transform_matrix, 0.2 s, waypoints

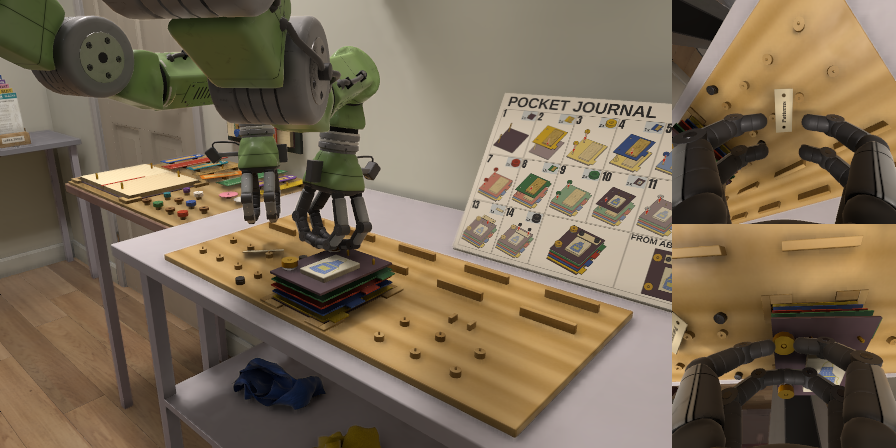R 443 55 866, -20 0 -98, -1 -100 0, 17, tips 17 -16 131, 18 17 131, -18 5 130, -18 -5 129. L 457 225 865, -12 -17 -98, 66 72 -21, 33, tips 19 25 131, 18 -25 131, -18 -24 131, -18 24 130. Base. Camera -100 -529 1183, 66 68 -33, 71 -70 -2
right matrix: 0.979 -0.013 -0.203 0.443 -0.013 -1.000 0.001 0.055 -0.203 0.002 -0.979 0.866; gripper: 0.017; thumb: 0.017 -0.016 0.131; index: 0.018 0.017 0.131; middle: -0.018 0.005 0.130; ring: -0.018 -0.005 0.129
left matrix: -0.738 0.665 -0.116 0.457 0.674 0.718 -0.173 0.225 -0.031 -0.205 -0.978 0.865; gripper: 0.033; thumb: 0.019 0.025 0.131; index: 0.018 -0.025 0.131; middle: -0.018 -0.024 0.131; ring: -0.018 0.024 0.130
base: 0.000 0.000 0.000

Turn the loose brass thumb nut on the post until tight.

right matrix: 0.889 -0.419 -0.185 0.445 -0.411 -0.908 0.082 0.062 -0.203 0.003 -0.979 0.865; gripper: 0.003; thumb: 0.018 0.009 0.112; index: 0.018 -0.019 0.100; middle: -0.018 -0.027 0.098; ring: -0.018 0.026 0.099
left matrix: -0.738 0.665 -0.115 0.456 0.674 0.719 -0.171 0.225 -0.031 -0.204 -0.978 0.866; middle: -0.018 -0.025 0.131; ring: -0.018 0.025 0.130
